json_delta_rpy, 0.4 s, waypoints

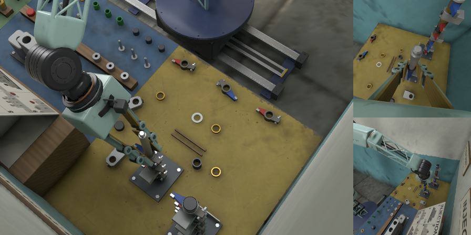R 940 538 206, -10 49 -86, 98 19 -1, 30. Camera 1136 862 1223, -28 -29 -91, -62 78 -6

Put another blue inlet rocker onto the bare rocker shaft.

{"arm": {"position": {"x": 0.0, "y": 0.0, "z": -37.5}, "rotation": {"roll": 0.0, "pitch": -0.3, "yaw": -0.2}, "grip": 0.13}}
